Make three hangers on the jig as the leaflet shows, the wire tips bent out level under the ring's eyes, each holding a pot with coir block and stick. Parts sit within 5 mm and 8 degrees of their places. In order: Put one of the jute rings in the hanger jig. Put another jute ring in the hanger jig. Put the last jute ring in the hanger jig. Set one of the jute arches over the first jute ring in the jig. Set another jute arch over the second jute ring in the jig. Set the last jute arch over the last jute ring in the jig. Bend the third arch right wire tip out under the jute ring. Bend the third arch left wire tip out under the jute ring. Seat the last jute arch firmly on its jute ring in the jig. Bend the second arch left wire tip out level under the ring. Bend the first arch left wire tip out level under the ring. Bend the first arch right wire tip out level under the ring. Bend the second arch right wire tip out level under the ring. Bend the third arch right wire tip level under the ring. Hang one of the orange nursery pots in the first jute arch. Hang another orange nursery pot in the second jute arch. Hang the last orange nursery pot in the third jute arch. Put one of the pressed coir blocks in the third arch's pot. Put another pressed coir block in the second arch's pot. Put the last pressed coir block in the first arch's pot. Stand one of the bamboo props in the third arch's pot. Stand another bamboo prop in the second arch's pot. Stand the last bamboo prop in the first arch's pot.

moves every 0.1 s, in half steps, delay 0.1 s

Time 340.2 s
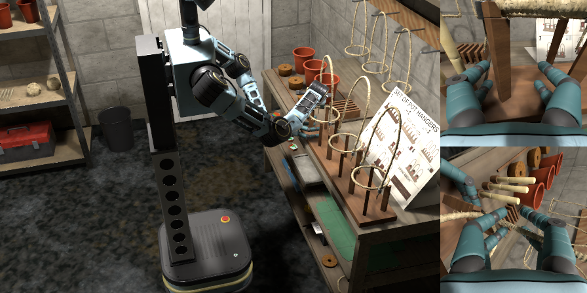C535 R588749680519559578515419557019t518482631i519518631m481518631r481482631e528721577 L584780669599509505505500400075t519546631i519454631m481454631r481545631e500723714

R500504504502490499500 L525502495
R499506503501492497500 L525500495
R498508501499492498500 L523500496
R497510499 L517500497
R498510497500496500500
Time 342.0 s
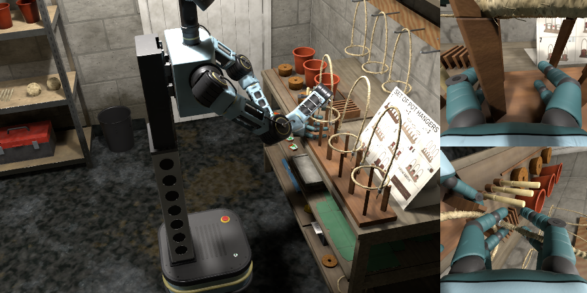C535 R588752680513558580510419558018t518483631i519518631m481518631r481484631e529720580 L590779668599509505505500400075t519546631i519454631m481454631r481545631e502723709

R499512498t500495501 L500488500
R499514498 L500488500
Rt500494501r500494501 L500488500
R497516499t500493501r500493501 L500488500
R497516499t500492502r500492502 L500486500i500502500
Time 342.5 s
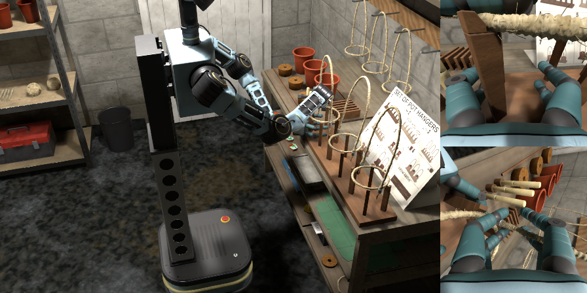C535 R588752680513559580510419558016t519485630i519518631m481518631r481485630e529720580 L590778668599509505505499400078t519546631i519451631m481454631r481545631e502722711

R497516499t500491502r500491502 L500484500i500503500
Rt500490502r500490502 L499488498i500505500
Rt500489503 L500492500i500502500
Rt500488503r500490502
Rr500489502
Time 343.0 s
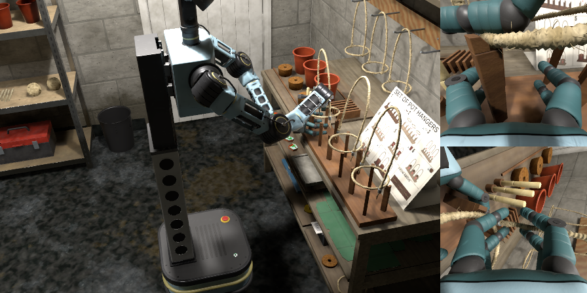C535 R588752681513559580510419558017t519485630i519518631m481518631r481484630e529720580 L590775668599509505505500400075t519546631i519454631m481454631r481545631e502721713

Rt500488502
Rt500488502
Rt500488502r500489503
Rt500487502
hold
Rr500489503 L502500499
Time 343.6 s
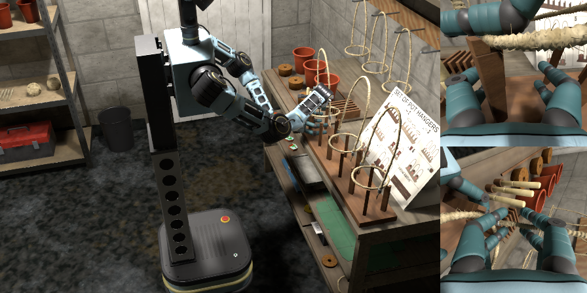C535 R588752681513559580510419558019t519483631i519518631m481518631r481483631e529720580 L590775668599509505505500400075t519546631i519454631m481454631r481545631e503721713

Rr500489502
L502502499i500499500
Rr500489502
Rt501487502
L502500499
Rr500488502
Rt500487501
L499506498
